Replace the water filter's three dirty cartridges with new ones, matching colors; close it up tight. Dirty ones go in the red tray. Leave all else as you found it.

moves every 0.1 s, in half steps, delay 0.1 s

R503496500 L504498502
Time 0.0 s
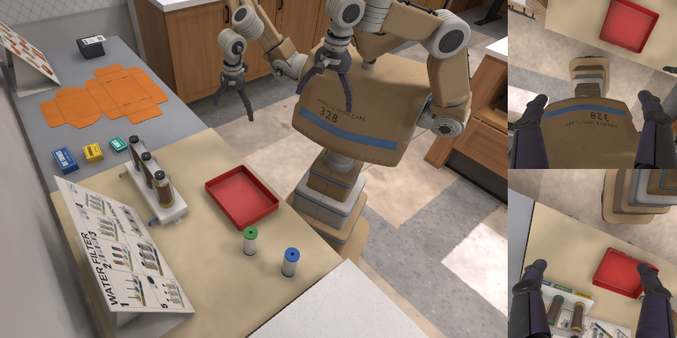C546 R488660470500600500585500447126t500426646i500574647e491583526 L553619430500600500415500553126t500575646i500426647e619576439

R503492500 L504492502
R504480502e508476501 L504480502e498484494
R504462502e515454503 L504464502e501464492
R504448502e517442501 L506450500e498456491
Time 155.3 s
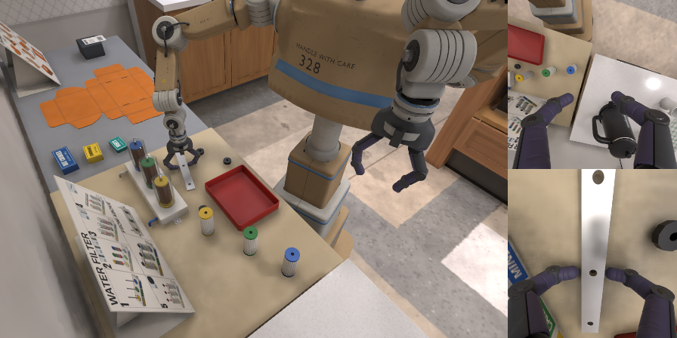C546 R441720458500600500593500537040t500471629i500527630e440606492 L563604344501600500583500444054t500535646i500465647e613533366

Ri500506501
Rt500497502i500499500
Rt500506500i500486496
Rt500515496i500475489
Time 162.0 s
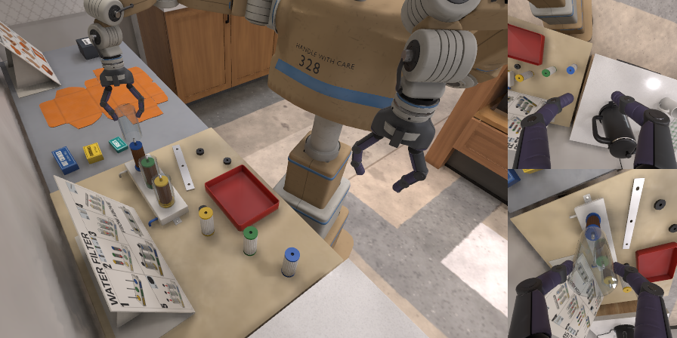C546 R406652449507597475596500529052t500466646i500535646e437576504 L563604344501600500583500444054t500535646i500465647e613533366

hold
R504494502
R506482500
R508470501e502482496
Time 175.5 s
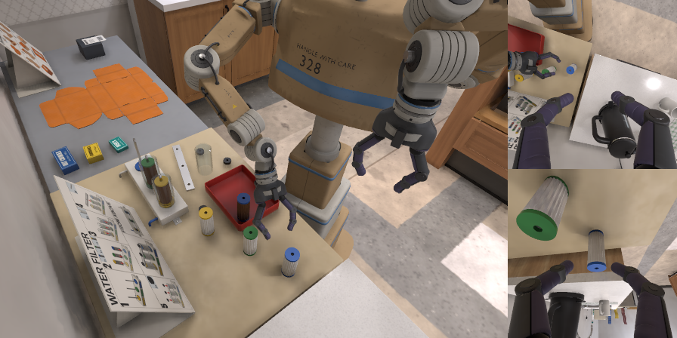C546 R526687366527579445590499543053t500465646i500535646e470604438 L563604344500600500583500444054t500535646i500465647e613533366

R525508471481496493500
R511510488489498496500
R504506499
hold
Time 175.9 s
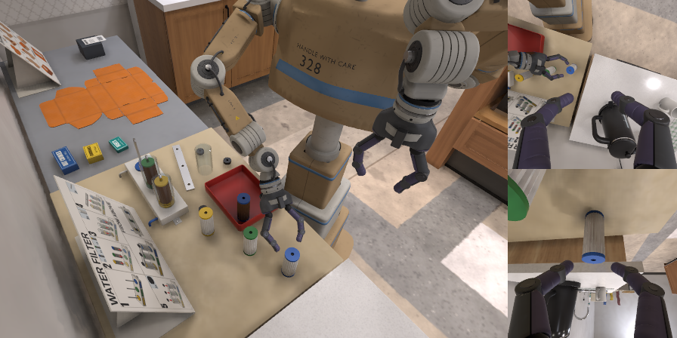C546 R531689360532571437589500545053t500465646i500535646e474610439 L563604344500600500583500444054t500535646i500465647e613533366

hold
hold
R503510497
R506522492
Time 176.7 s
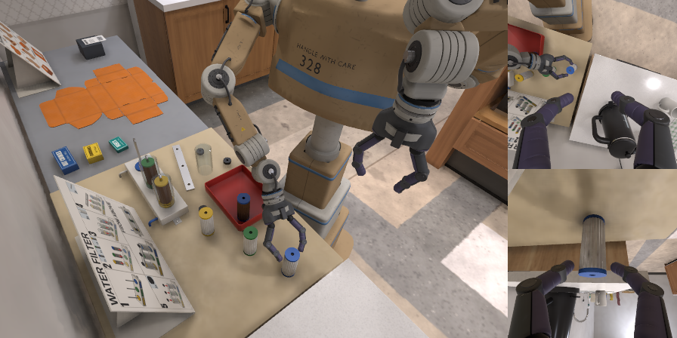C546 R534698356532571437589500545045t500470646i500531647e482617438 L563604344500600500583500444054t500535646i500465647e613533366

R502508499t500504499i500495499
Rt500510497i500485496
Rt500518493i500473490
R500498503t500523492i500468487
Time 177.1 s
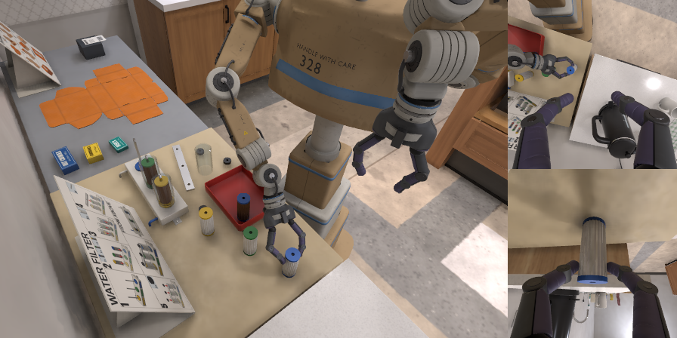C546 R534699355532571437589500545036t500474646i500526646e483618437 L563604344500600500583500444054t500535646i500465647e613533366

R500496503t500522492
R500490503i500468487
R500480503
R500464503
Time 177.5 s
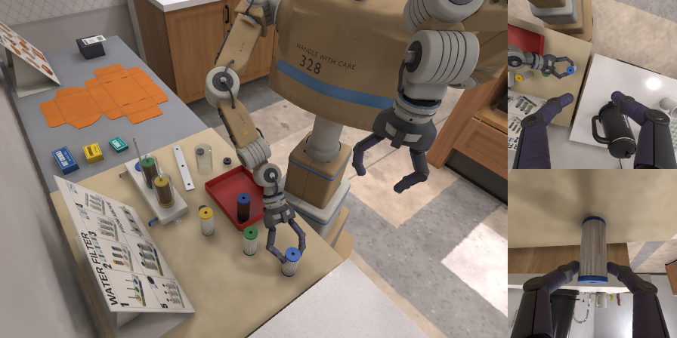C546 R534698355532571437589500545034t500475645i500526646e483617437 L563604344500600500583500444054t500535646i500465647e613533366

R500452503
R500458503
R500470503
R500482503
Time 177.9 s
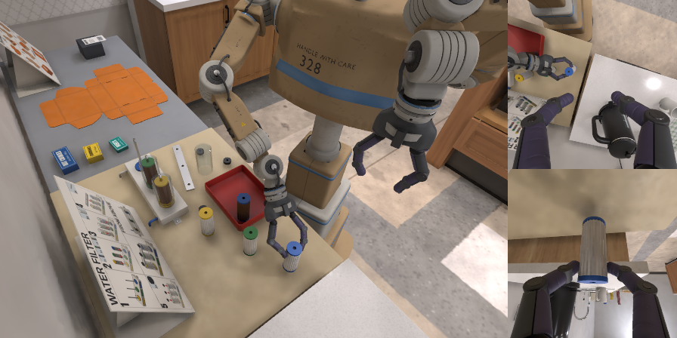C546 R534690355531571437589500545034t500475645i500526646e479613437 L563604344500600500583500444054t500535646i500465647e613533366

hold
hold
hold
R500482503
R498462504e488474495
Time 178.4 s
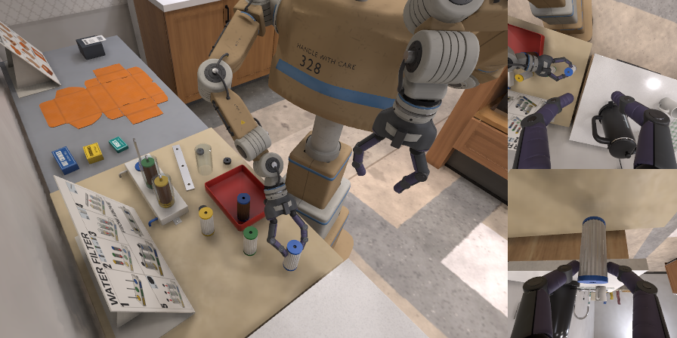C546 R534689355532571437589500545034t500475645i500526646e478611437 L563604344500600500583500444054t500535646i500465647e613533366

R488434510e469454497
R476418521e453444506
R450424537500502500500
R427442553
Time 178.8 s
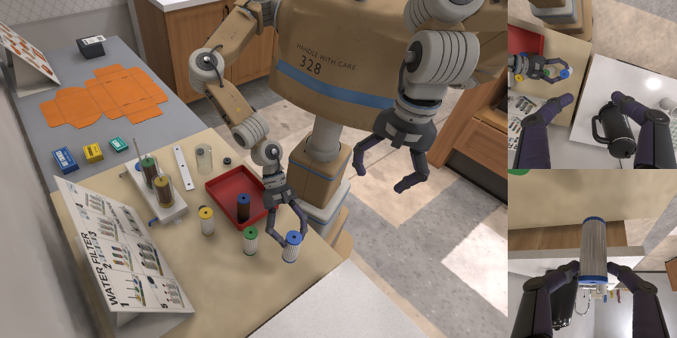C546 R530675358531571437589501545034t500475645i500526646e468601439 L563604344500600500583500444054t500535646i500465647e613533366

R414460562500504497500
R410474568
R410478568500502500500e430472575
R409480566500502500500
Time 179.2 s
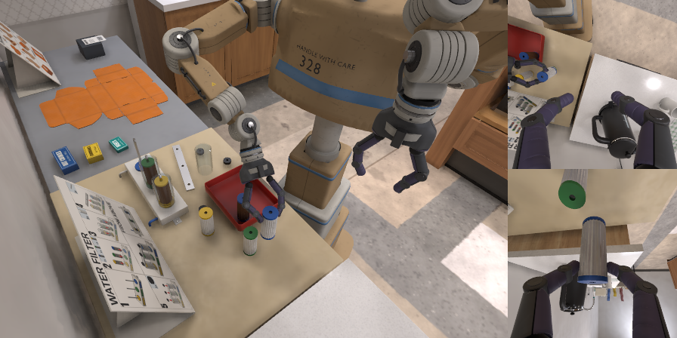C546 R514668370530570436591500542034t500475645i500526646e455597450 L563604344500600500583500444054t500535646i500465647e613533366

R411480565500504500500
R410482568
R410482568500502500500
R411482565502502499500
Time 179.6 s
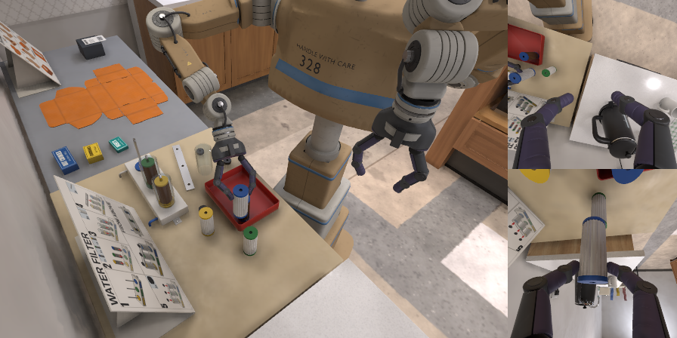C546 R494664384528570435592500540034t500475645i500526646e442591470 L563604344500600500583500444054t500535646i500465647e613533366

R409480566503504500500e476474593
R411480565e485474588
R412480566500502500500e492482593
R411480565500504500500e499488592
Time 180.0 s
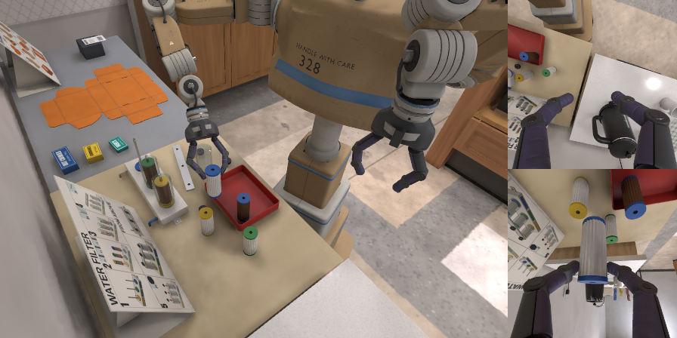C546 R475660398527571435593500538034t500475645i500526646e437587492 L563604344501600500583500444054t500535646i500465647e613533366

R411480565500504500500e504490583
R412480563e509490573
R411480565500504500500
R415478564501504502500
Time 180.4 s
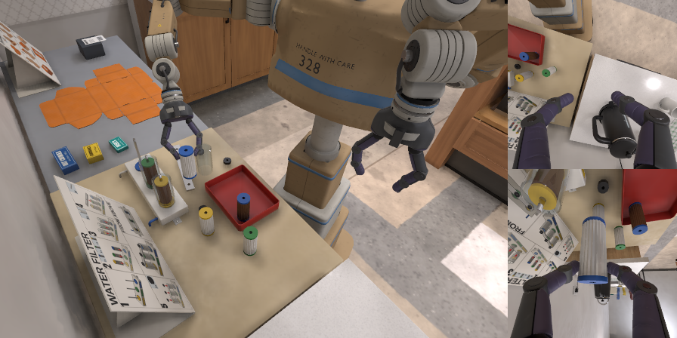C546 R455656413525570434593500536034t500475645i500526646e438584512 L563604344501600500583500444054t500535646i500465647e613533366

R414478565501504502500
R411480565
R409480563500504500500
R412480563
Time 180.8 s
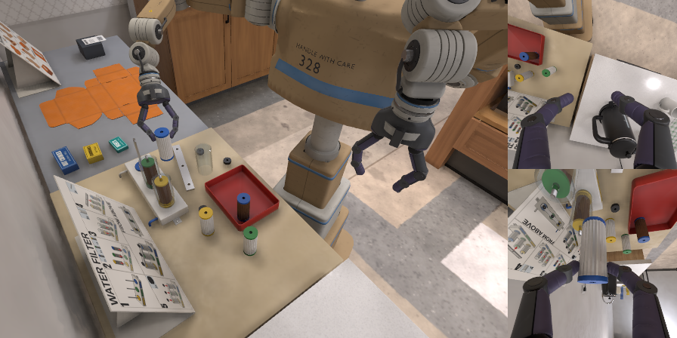C546 R433652429523570433594500533034t500475645i500526646e443584525 L563604344501600500583500444054t500535646i500465647e613533366

R411478565501504502500
R414478562
R418480558501502502500
R430486551501502502500
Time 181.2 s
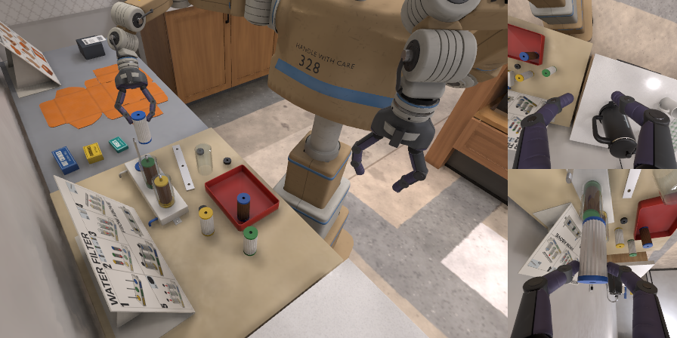C546 R414648443522570432595500530034t500475645i500526646e443583525 L563604344501600500583500444054t500535646i500465647e613533366

R455506533501502502500
R477526517
R492530506
R501524502
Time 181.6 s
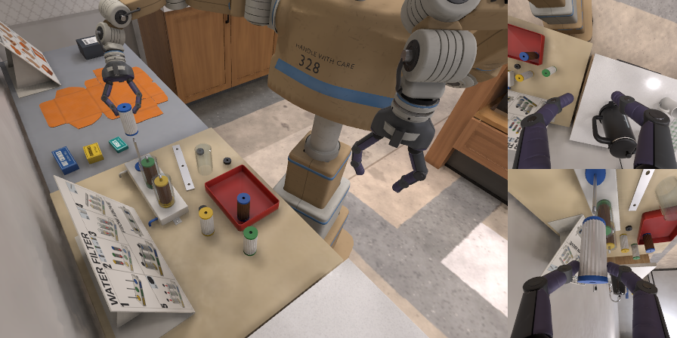C546 R405651450521570432596500529034t500475645i500526646e441584522 L563604344501600500583500444054t500535646i500465647e613533366

R504512502
R504500502
R503496500500502500500
hold
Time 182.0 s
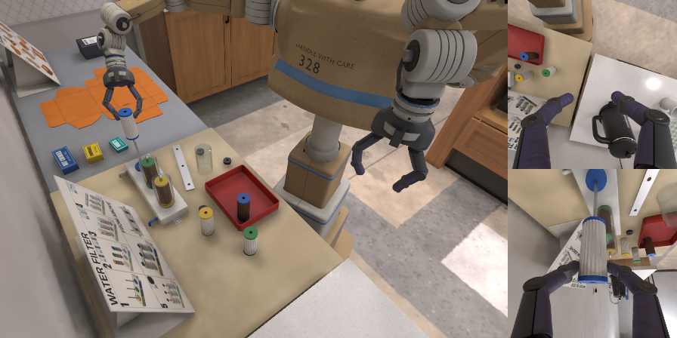C546 R405654450521571432596500529034t500475645i500526646e441584522 L563604344501600500583500444054t500535646i500465647e613533366

hold
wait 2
R506494500
R506494498
hold
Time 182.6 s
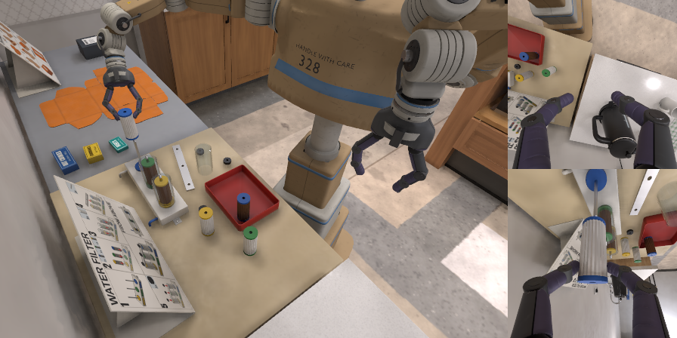C546 R405654450520571432596500529034t500475645i500526646e441584522 L563604344501600500583500444054t500535646i500465647e613533366

hold
R506496500
hold
R504498502
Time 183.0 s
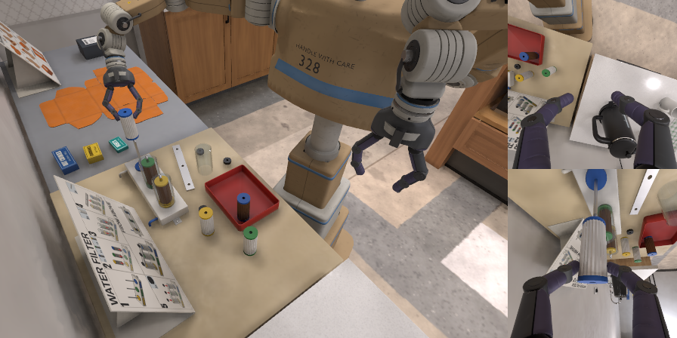C546 R405654449520571432596500529034t500475645i500526646e441584522 L563604344501600500583500444054t500535646i500465647e613533366

R504500502
R504502502
R504502502
R504502502
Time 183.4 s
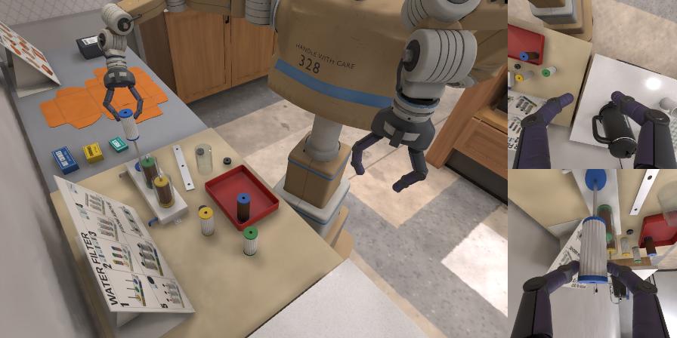C546 R405655450520571432596500529034t500475645i500526646e441585522 L563604344501600500583500444054t500535646i500465647e613533366

hold
hold
hold
R503498500
R503504500
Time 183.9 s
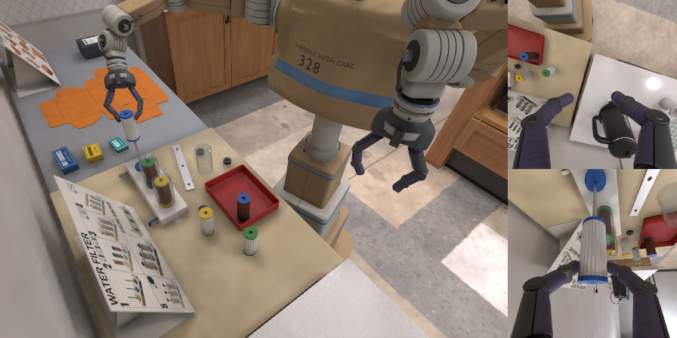C546 R405655450520571432596500529034t500475645i500526646e441585522 L563604344501600500583500444054t500535646i500465647e613533366

R504504499
R506502500
R504500502
hold
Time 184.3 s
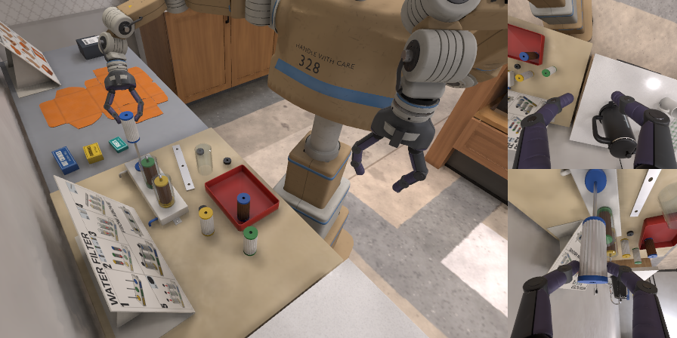C546 R405657450520571432596500529034t500475645i500526646e441585522 L563604344501600500583500444054t500535646i500465647e613533366

hold
hold
R504502499
R504508499
R504510502
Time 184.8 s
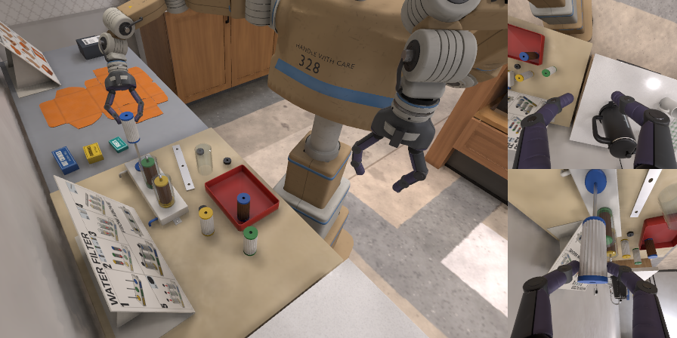C546 R405658449520571432596500529034t500475645i500526646e441585521 L563604344501600500583500444054t500535646i500465647e613533366

R504510502
hold
R503498500
hold
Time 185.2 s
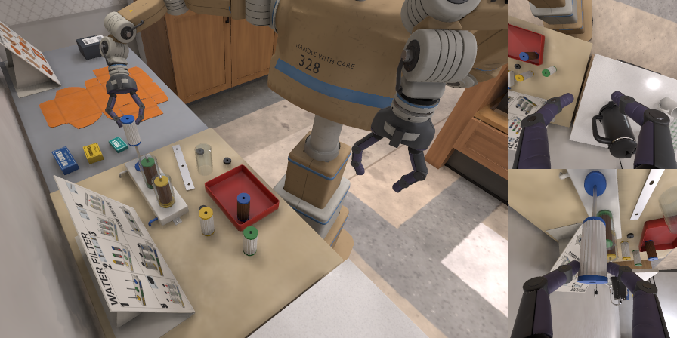C546 R405660449520571432596500529034t500475645i500526646e441586521 L563604344501600500583500444054t500535646i500465647e613533366

hold
R504510502
R504528502
R501548502
R501566502
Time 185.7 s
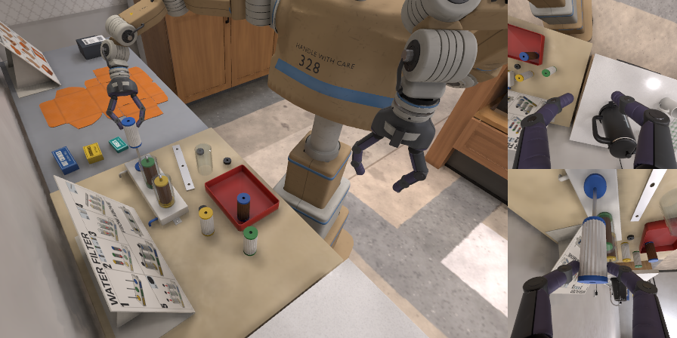C546 R405665450520571432596500529034t500475645i500526646e440589519 L563604344501600500583500444054t500535646i500465647e613533366

R503574500
R503574500
R504562502
R504546502
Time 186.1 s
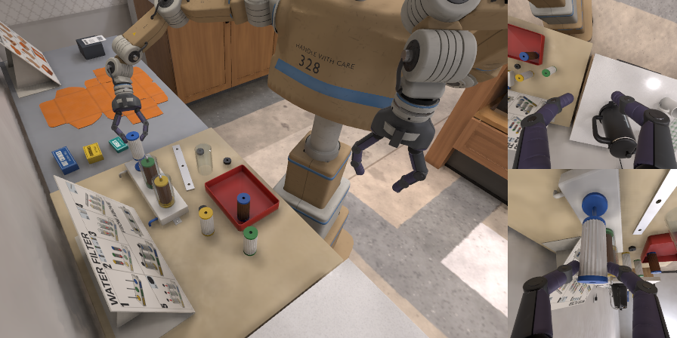C546 R405682450521571432596499529034t500475645i500526646e440598512 L563604344501600500583500444054t500535646i500465647e613533366

R503528500
R503516500t500516495i500475491
R504506502t500505499i500491498
Rt500499500i500501500
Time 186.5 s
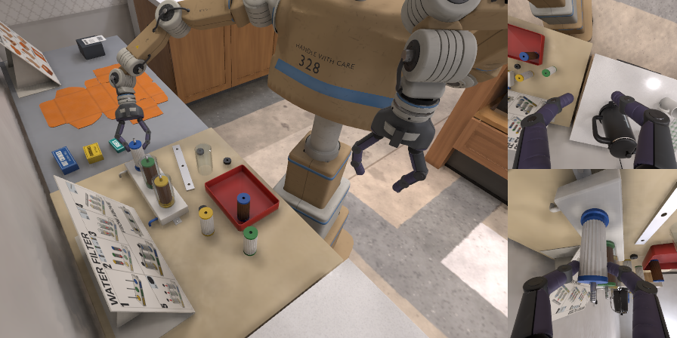C546 R405688450521570432596500529034t500475645i500526646e440601510 L563604344501600500583500444054t500535646i500465647e613533366

Rt500497500i500503500
R503494500500498500500t500496500i500505500
Rt500491500i500508500
R504496499
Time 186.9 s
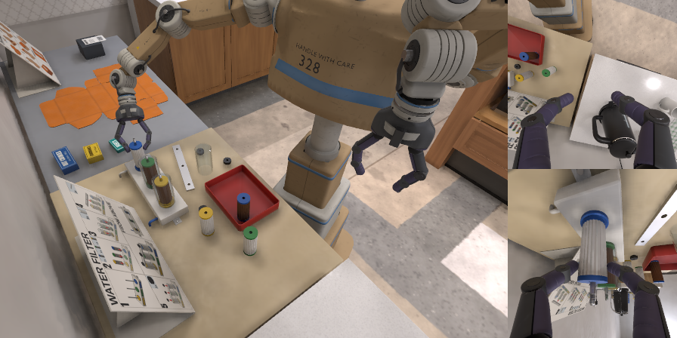C546 R405688450521570432596500529041t500471646i500529647e440602510 L563604344501600500583500444054t500535646i500465647e613533366

Rt500495500i500504500
Rt500499500
R504488502
R504476502
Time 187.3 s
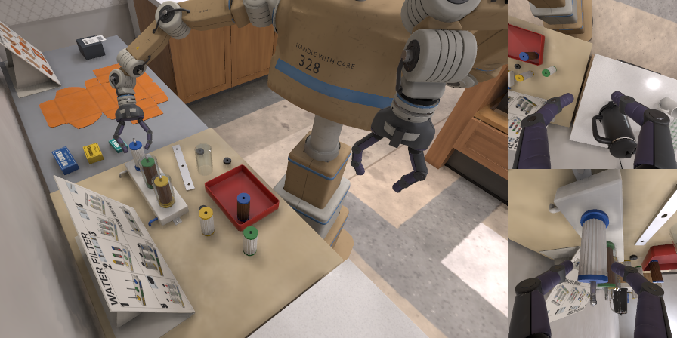C546 R405688449521570432596500530054t500464646i500535647e440601510 L563604344501600500583500444054t500535646i500465647e613533366

R503452500
R503424500
R506412500501500502500e499442530
R510418499503500500500e498446523
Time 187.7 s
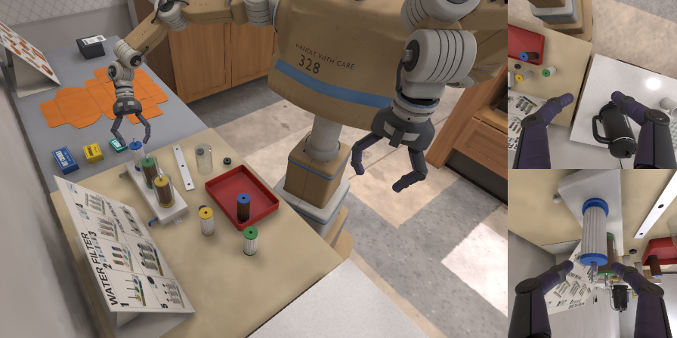C546 R405676449520571432596500529054t500464646i500535647e440591517 L563604344501600500583500444054t500535646i500465647e613533366

R523442496508500501500t500491500i500509500e503464519
R543478490518500506500
R565506490525500508500
R586520496531500508500
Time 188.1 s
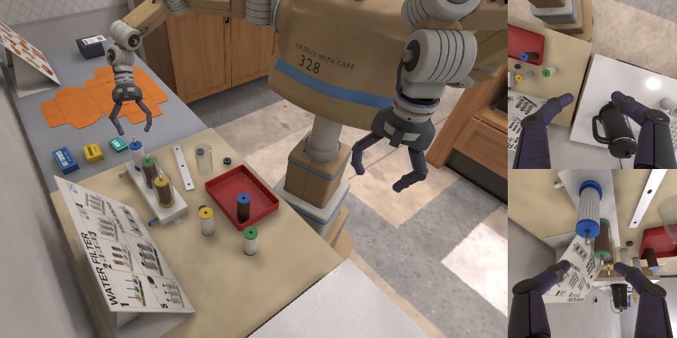C546 R410668448518576437596500528066t500458646i500541647e441586521 L563604344501600500583500444054t500535646i500465647e613534366

R599526503531498508500
R600526510526498509500
R604524517525500508500
R605520522521500506500
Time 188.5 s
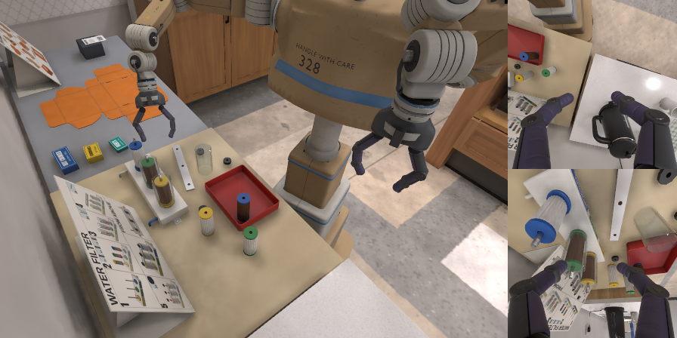C546 R432675449512590457596501529071t500456646i500544647e443586525 L563604344501600500583500444054t500535646i500465647e613534366

R602520524519500504500
R602518524518500503500
R587514523515498503500
R569510517511498504500
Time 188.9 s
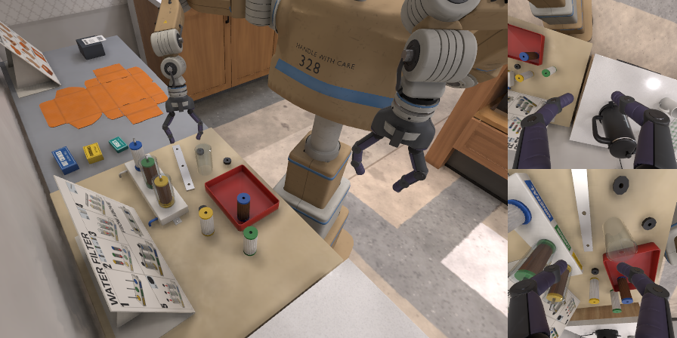C546 R451679454509595469596500528071t500456646i500544647e442586524 L563604344501600500583500444054t500535646i500465647e613534366

R547510513507500502500
R524510506504500499500e492498481
R508508504
R504502502
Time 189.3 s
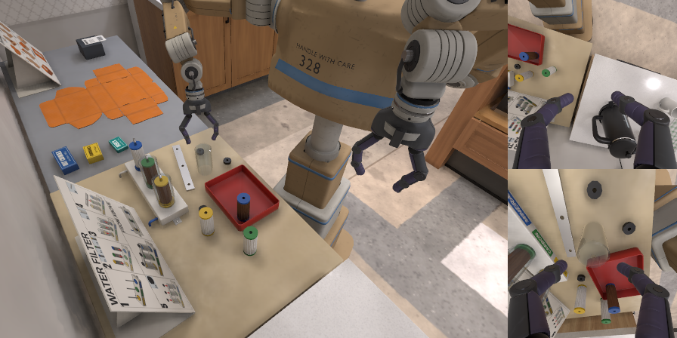C546 R461682457508596475596500528071t500456646i500544647e440587519 L563604344501600500583500444054t500535646i500465647e613533366

hold
hold
hold
R503508497
R503520497
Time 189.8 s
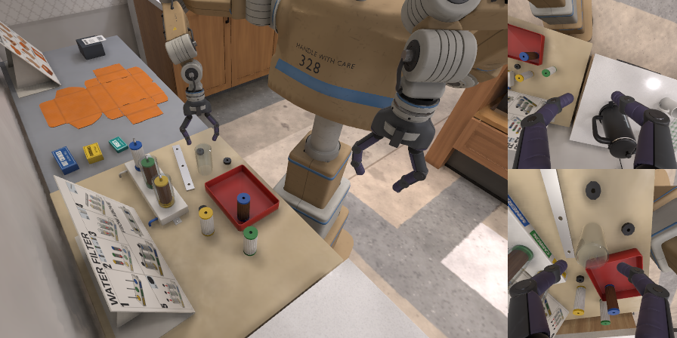C546 R461683457508597475596499529071t500456646i500544647e440587519 L563604344501600500583500444054t500535646i500465647e613533366

R505536496
R505548496
R505546496500500503500
R505534496t500506500i500494500
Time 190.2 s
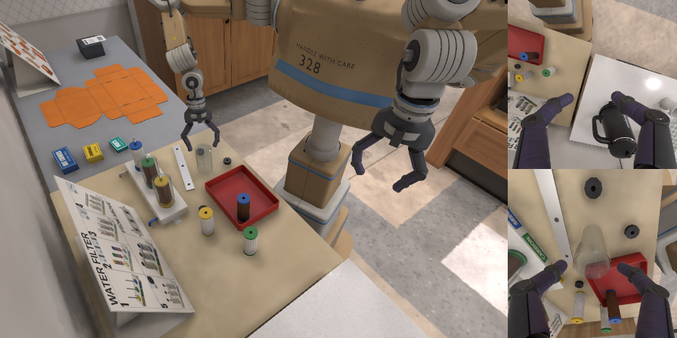C546 R462691456508597475596499529071t500456646i500544647e439590514 L563604344501600500583500444054t500535646i500465647e613533366

R503524497t500512500i500488500
R504516499t500512500i500488500
R503506500t500506499i500491499
Rt500512498i500481496
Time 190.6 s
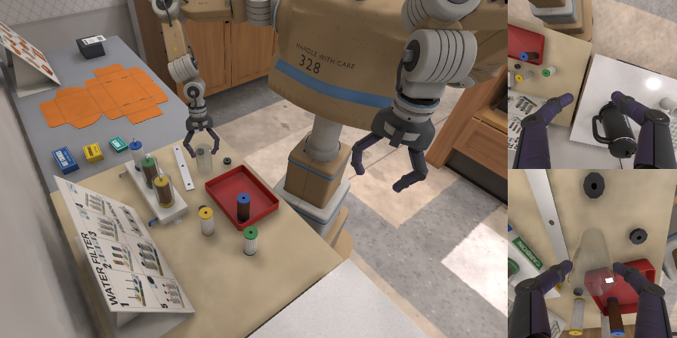C546 R462697455507597475596500529054t500464646i500536647e439593511 L563604344501600500583500444054t500535646i500465647e613533366

Rt500520495i500470491
Rt500522494i500468490
Rt500524493i500466489
R503490500
R503480500t500523494
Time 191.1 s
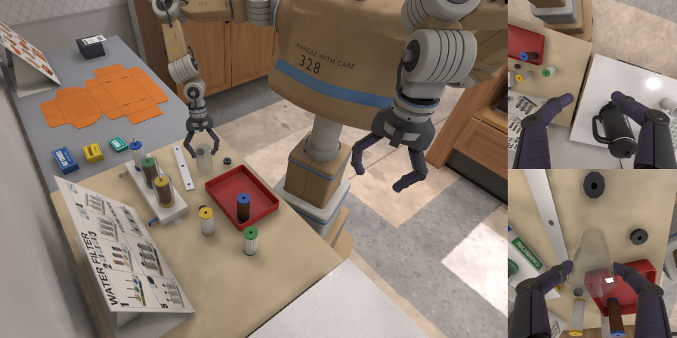C546 R462697455507597475596500529052t500466646i500534646e439593511 L563604344501600500583500444054t500535646i500465647e613533366

R503464500
R503454500
R503460500
R503470500
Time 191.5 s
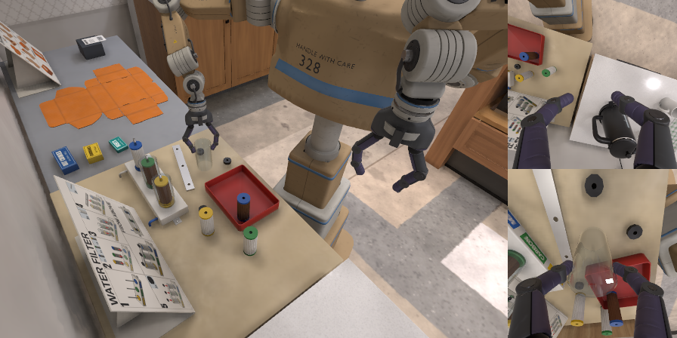C546 R462689455507597475596500529052t500466646i500534646e439590514 L563604344501600500583500444054t500535646i500465647e613533366

R503484500
hold
hold
hold
hold
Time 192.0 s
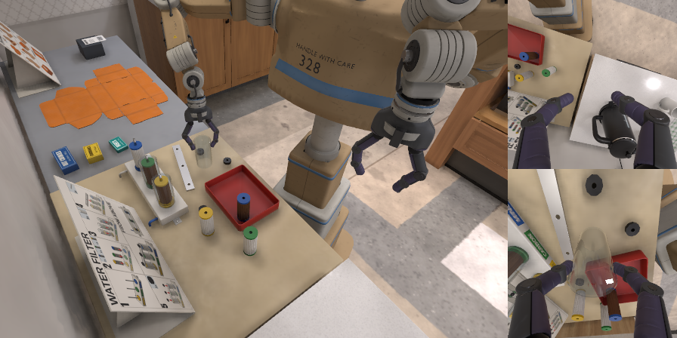C546 R462688455507597475596500529052t500466646i500534646e439589515 L563604344501600500583500444054t500535646i500465647e613533366

R501482502
R498462501
R480438498
R458424494
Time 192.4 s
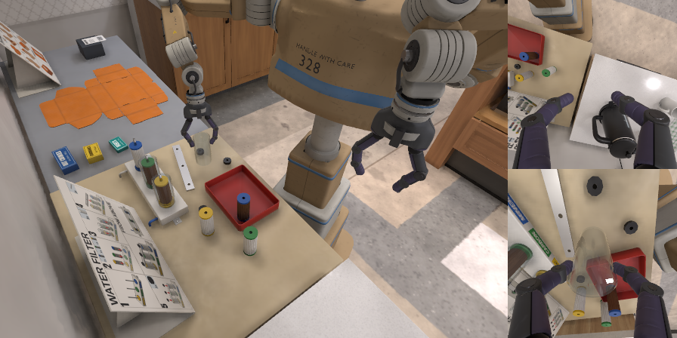C546 R460680455507597475596500529052t500466646i500534646e440587518 L563604344501600500583500444054t500535646i500465647e613533366

R434428490
R414436488
R406440488
R405440486
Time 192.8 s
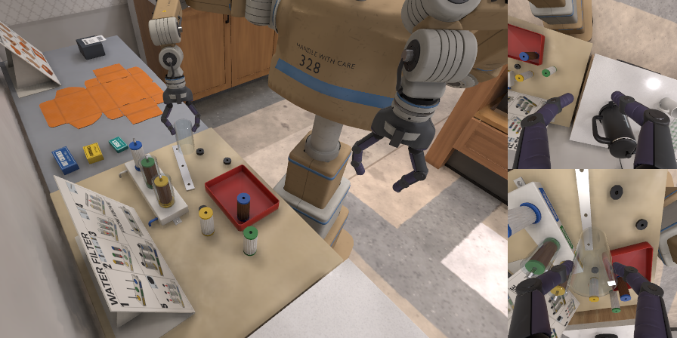C546 R445668453507597475596500529052t500466646i500534646e441584522 L563604344501600500583500444054t500535646i500465647e613533366

R407442486
R407442486
R407442486
R409442488e489468441
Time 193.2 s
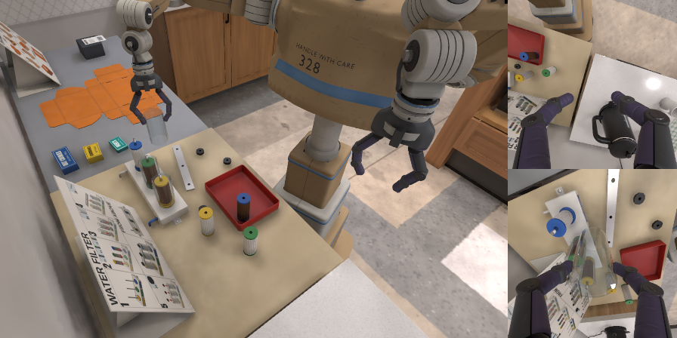C546 R424656451508596475596500529052t500466646i500534646e440580518 L563604344501600500583500444054t500535646i500465647e613533366

R420450489501500502500e491466437
R435462492e494472437
R461490497
R483520499
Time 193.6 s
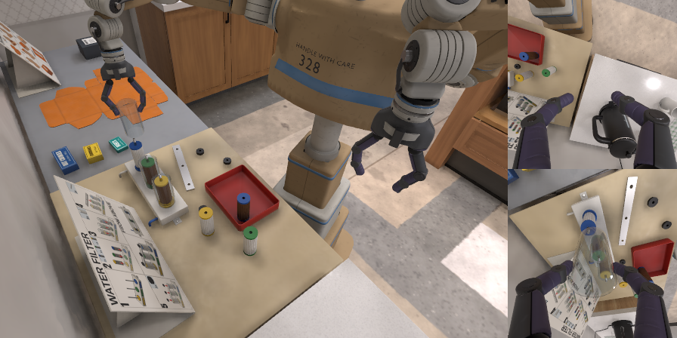C546 R407647449509596475596499529052t500466646i500534646e438574506 L563604344501600500583500444054t500535646i500465647e613533366

R496546501
R501560502
R503576500
R503590500
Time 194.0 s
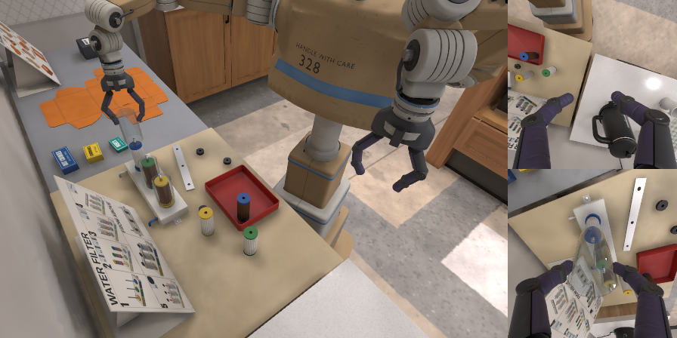C546 R405659448508597475596499529052t500466646i500534646e437577504 L563604344501600500583500444054t500535646i500465647e613533366

R504590502
R504578502
R504556502
R504536502
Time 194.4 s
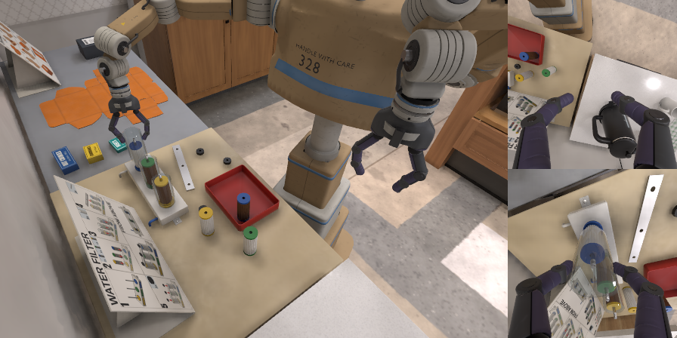C546 R406679448508597476596499529052t500466646i500534646e437587500 L563604344501600500583500444054t500535646i500465647e613533366

R503514500
hold
hold
hold
R503500503
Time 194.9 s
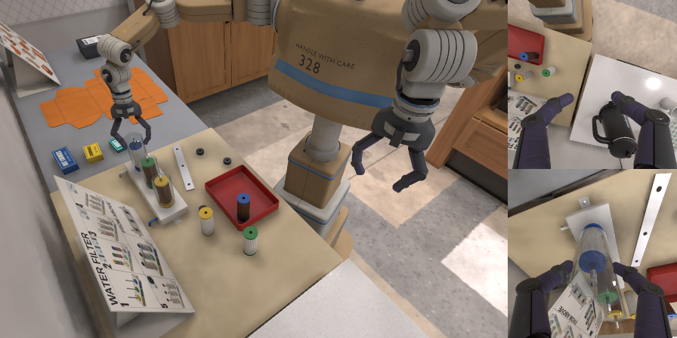C546 R405681448508597475596500529052t500466646i500534646e437588500 L563604344501600500583500444054t500535646i500465647e613533366

R503504503
R504506502
R506502500
hold
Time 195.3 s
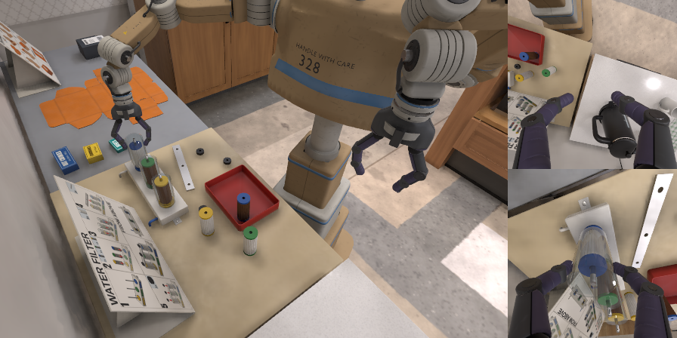C546 R405683449508597475596500529052t500466646i500534646e437589499 L563604344501600500583500444054t500535646i500465647e613533366

R503496500
hold
hold
R504504502
R504512502
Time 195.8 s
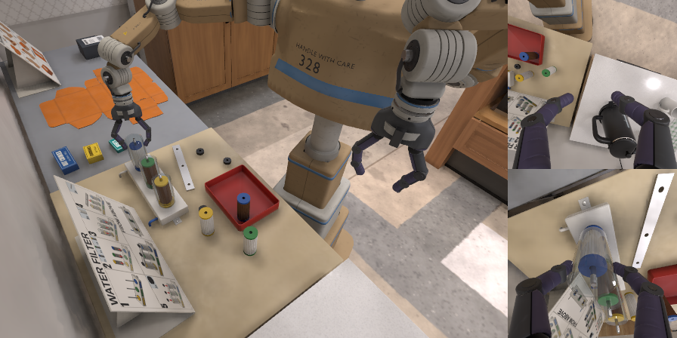C546 R405683448508597475596500529052t500466646i500534646e437589499 L563604344501600500583500444054t500535646i500465647e613533366

R504514502
R504514502
hold
hold
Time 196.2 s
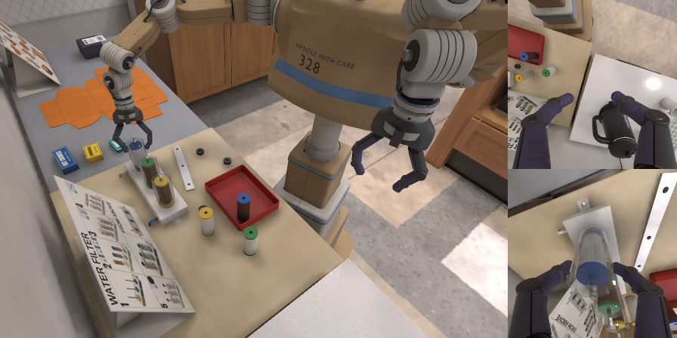C546 R406687449508597475596500529052t500466646i500534646e437591498 L563604344501600500583500444054t500535646i500465647e613533366

R503496500
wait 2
R504498502
R504500502
R503502500
